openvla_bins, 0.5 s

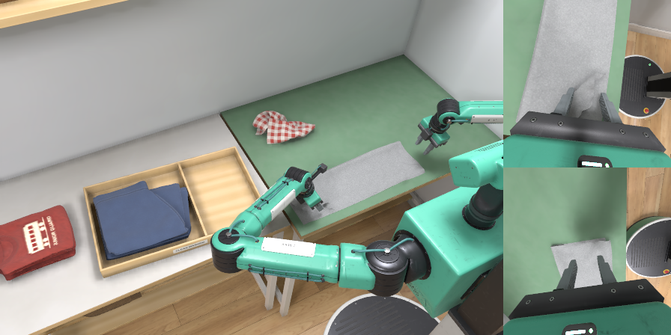R 657 -80 1765, -12 55 83, 44 78 -45, 40. L 231 124 1660, 40 41 82, 45 69 -57, 50. Base. Camera 2166, 3 -64 -76

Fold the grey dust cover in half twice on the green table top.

128 128 128 128 128 128 93 114 122 123 109 94 93 109 128 128 128
